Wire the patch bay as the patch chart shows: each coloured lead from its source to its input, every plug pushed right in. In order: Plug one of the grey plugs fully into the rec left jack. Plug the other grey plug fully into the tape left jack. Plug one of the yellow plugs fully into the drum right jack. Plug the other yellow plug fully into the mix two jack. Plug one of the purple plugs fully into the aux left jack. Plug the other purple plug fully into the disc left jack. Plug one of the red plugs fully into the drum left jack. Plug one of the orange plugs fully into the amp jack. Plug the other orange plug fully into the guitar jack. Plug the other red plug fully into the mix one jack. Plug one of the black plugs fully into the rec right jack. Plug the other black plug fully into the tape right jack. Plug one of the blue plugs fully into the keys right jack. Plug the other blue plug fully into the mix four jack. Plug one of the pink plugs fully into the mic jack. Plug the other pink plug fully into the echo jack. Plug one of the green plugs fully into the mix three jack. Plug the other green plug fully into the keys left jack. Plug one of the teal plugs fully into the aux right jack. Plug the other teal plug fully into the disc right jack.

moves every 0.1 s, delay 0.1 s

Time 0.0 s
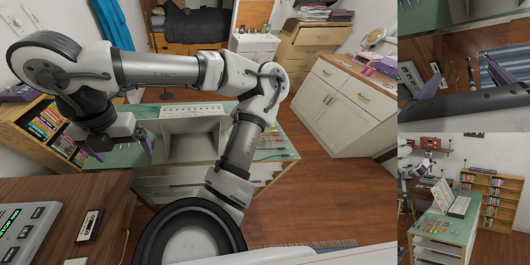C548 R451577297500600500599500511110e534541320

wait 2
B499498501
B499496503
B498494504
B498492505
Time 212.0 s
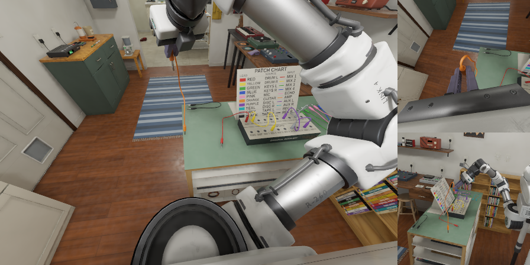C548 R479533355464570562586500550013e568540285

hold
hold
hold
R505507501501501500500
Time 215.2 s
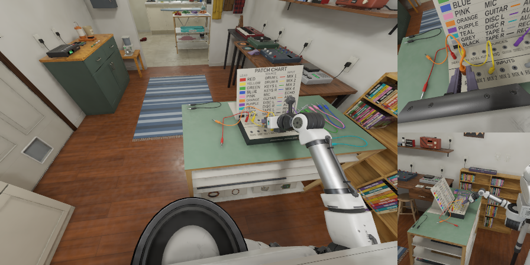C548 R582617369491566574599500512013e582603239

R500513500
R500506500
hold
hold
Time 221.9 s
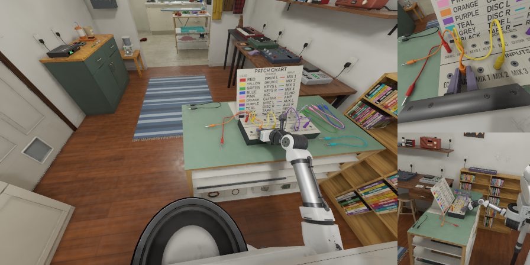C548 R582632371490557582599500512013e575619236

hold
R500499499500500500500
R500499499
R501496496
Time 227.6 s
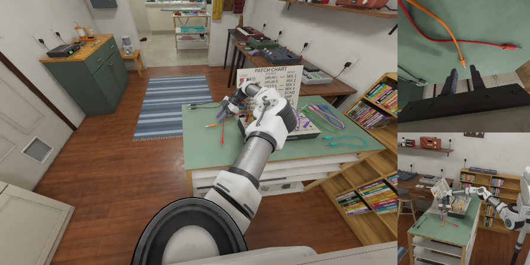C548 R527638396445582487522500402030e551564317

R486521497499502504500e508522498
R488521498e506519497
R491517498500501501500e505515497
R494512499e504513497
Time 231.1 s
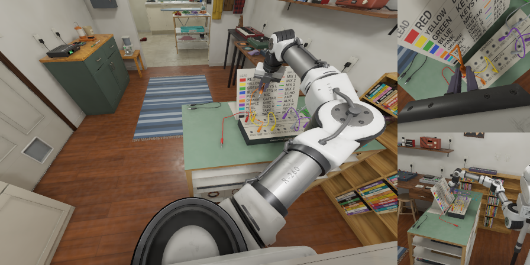C548 R585590400515592537593500462012e571551288

R554506498521480495500e527533464
R551509495521479497500e523541465
R547514493520479498500e517548471
R538525492519482499500e513552479
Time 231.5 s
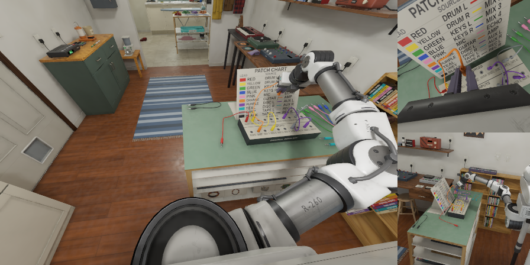C548 R605592399507578562599501488012e579562277

R527535492516486500500
R515541494510490500500
R506544496506494500500
R501539499e499525497
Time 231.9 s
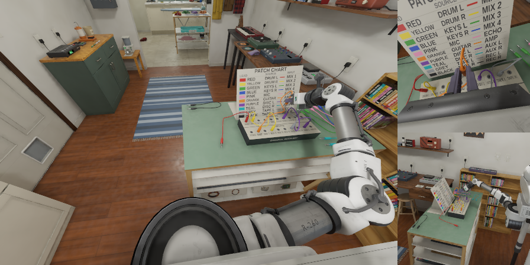C548 R618606395493563577600500509012e583583270

R501531499e499516498
R500521500e499509500
R500514500e499508501
R500506500e500502501
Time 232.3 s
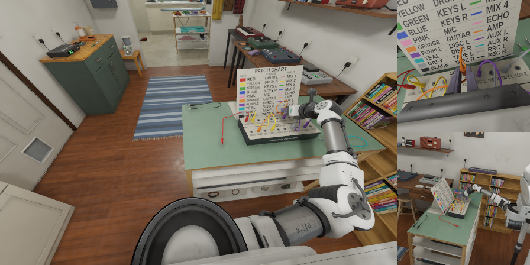C548 R618620395491561579599500511012e582592269

hold
R500500500
hold
hold
hold
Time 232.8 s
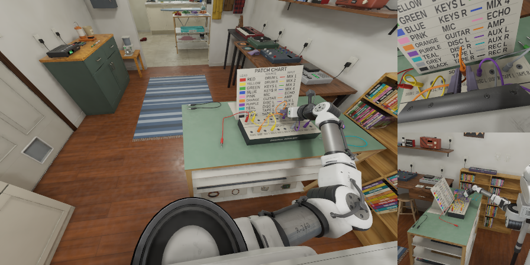C548 R618621395491561579599500511012e582592269

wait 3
R499502498
R499504498501500501500
R500505499
R500504502
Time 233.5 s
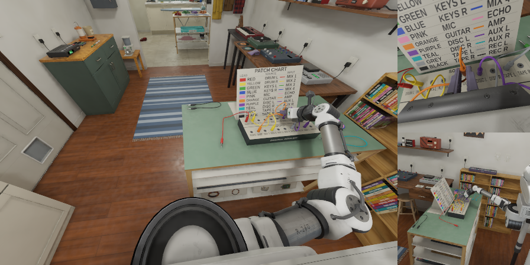C548 R618622394491561579599500511012e582592269

R500504503
R500503504
R500503503
R500503503
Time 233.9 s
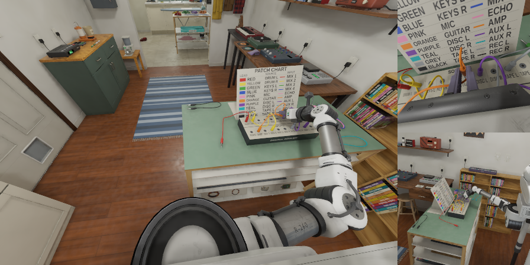C548 R618623396491561579599501511012e581594270

R501504501
R500504499
R500505499
R500506499
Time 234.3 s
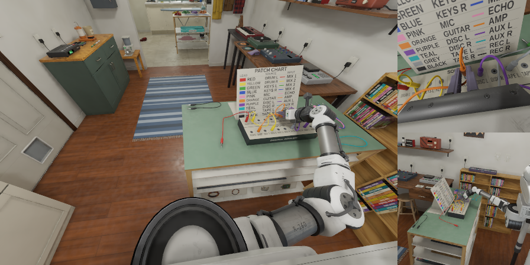C548 R618625396491560579599500511012e581595270

R500506500
R500506500
R500508500
R500509500
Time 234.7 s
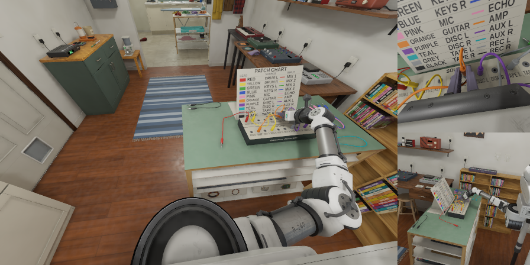C548 R618627396491560579599500511013e581596270

R500510500
R500508500
R500510500
R500512500
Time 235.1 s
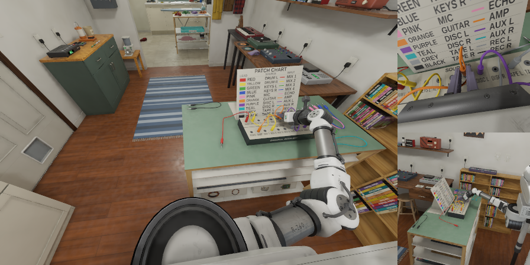C548 R618628396491560580599500511012e581597270

R500514500
R500516500
R500517500
R501517500
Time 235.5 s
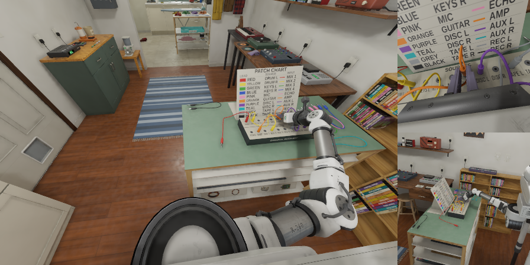C548 R618630396491560580599499511012e581598271

hold
hold
R500512500
R500514500
R501516500
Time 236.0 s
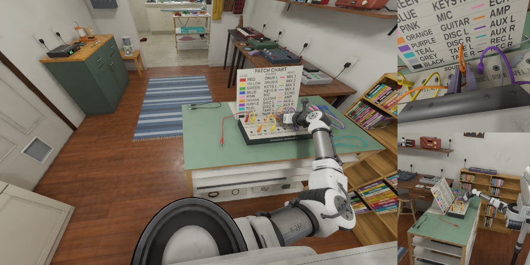C548 R618630396491559580599500511013e581599271

R501518500
R501520500
R501522500
R501523500
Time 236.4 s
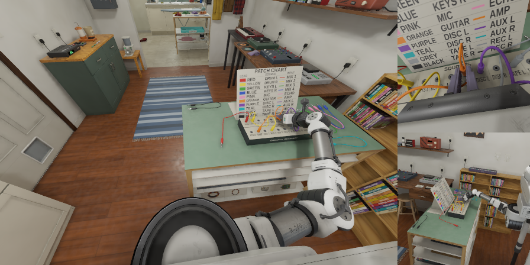C548 R618631397491558581599500511013e580600271

hold
hold
hold
R501522500495508500500
R501522500495515500500
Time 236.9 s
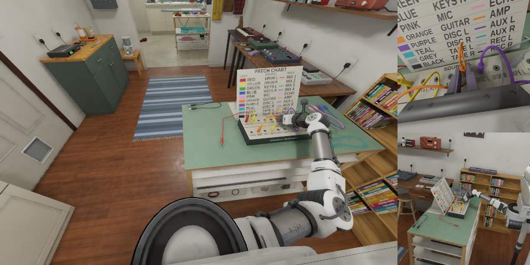C548 R618631397492558581599499510013e581600269

R501521500495518500500
R501518500496517500500e505487493
R501518499496511501500e503490497
R501518499e500497502
